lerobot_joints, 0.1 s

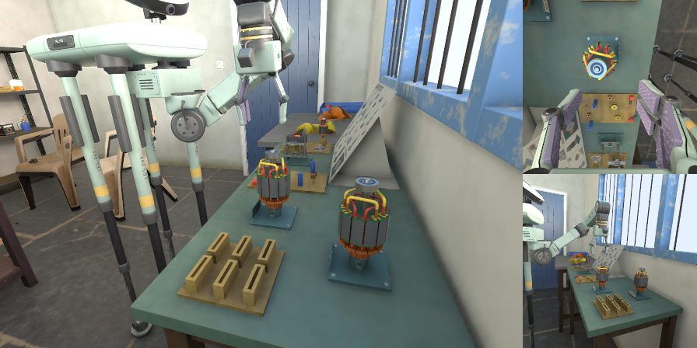R joints -32 122 67 101 54 109 3, 582 -179 245, -1 10 -99, -99 -12 -1, 75. Torso joints 585. Base. Camera 822 -716 341, -40 84 -37, 91 41 -5
{"j1.pos": -32.2, "j2.pos": 122.1, "j3.pos": 66.7, "j4.pos": 100.9, "j5.pos": 53.8, "j6.pos": 109.1, "j7.pos": 3.4, "grip.pos": 62, "t1.pos": 585.2, "forward.pos": 0.0, "left.pos": 0.0, "turn_left.pos": 0.0}

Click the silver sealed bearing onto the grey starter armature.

{"j1.pos": -32.2, "j2.pos": 119.8, "j3.pos": 63.2, "j4.pos": 102.6, "j5.pos": 53.9, "j6.pos": 111.9, "j7.pos": 0.3, "grip.pos": 62, "t1.pos": 584.8, "forward.pos": -0.1, "left.pos": 0.0, "turn_left.pos": 0.0}
